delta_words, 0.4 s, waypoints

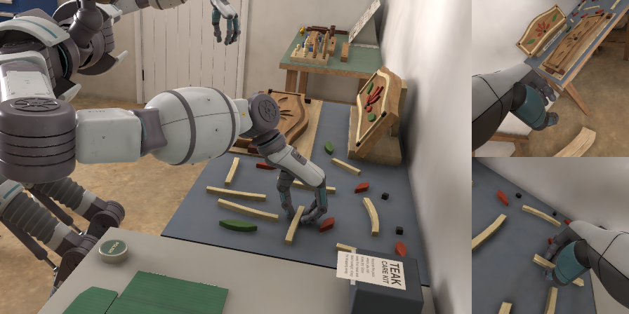R 178 589 936, 0 100 0, 94 0 -34, 16, tips 21 40 152, 33 78 154, 9 76 154. L -23 432 1973, 0 100 0, -79 0 61, 26, tips 21 -35 153, 33 -81 155, 9 -81 155. Camera 609, 3 44 90, 100 -6 0

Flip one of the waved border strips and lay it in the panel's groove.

R right 0 tipaway 0 close 7t500505500i500497500m500499499 L right 1 open 1t500500500i500500500m500500500
